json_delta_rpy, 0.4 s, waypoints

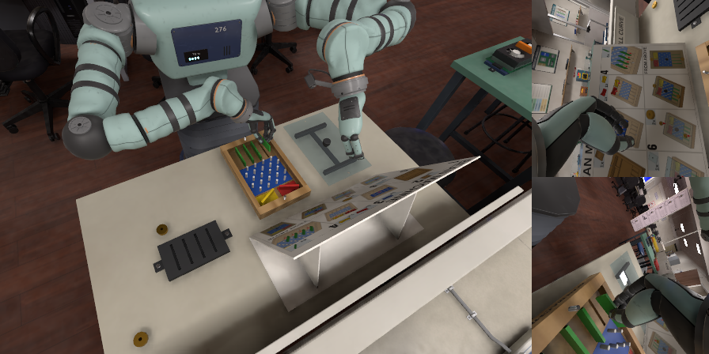R 377 80 57, 30 8 -95, -17 98 3, 0, tips 13 33 104, 17 45 105, 4 46 105. L 601 196 225, 22 41 -88, -88 48 0, 14, tips 12 -26 105, 18 -52 105, 4 -52 105. Base. Camera 868 -126 653, -51 23 -83, 35 93 4

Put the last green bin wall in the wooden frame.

{"right": {"position": {"x": -0.5, "y": 1.1, "z": -7.1}, "rotation": {"roll": -0.4, "pitch": -0.3, "yaw": -1.0}, "thumb": {"thumb_x": 1.0, "thumb_y": 10.0, "thumb_z": -3.1}, "index": {"index_x": -0.6, "index_y": -7.9, "index_z": -3.1}, "middle": {"middle_x": 0.1, "middle_y": -3.8, "middle_z": -1.8}}, "left": {"position": {"x": 0.0, "y": 0.4, "z": -0.1}, "rotation": {"roll": -0.5, "pitch": 0.1, "yaw": 0.1}, "grip": 0.16, "thumb": {"thumb_x": -0.1, "thumb_y": -0.1, "thumb_z": 0.0}, "index": {"index_x": 0.0, "index_y": -0.1, "index_z": 0.0}, "middle": {"middle_x": 0.0, "middle_y": -0.2, "middle_z": 0.1}}, "base": {"forward": -0.1, "left": -0.2, "turn_left": 0.0}}
